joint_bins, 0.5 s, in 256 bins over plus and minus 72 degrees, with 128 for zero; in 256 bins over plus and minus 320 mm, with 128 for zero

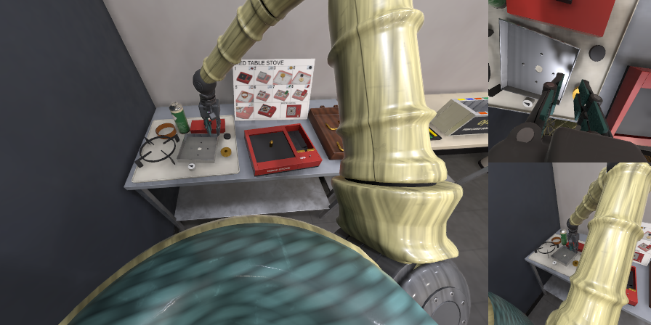R joints 132 11 29 101 -41 -45 62, 743 -64 123, 0 0 -100, -29 -96 0, 30. Torso joints 613. Head -17 53. Camera 122 -23 653, 58 -18 -80, -30 -95 0

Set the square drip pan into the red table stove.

122 125 125 126 127 133 131 69 128 128 128
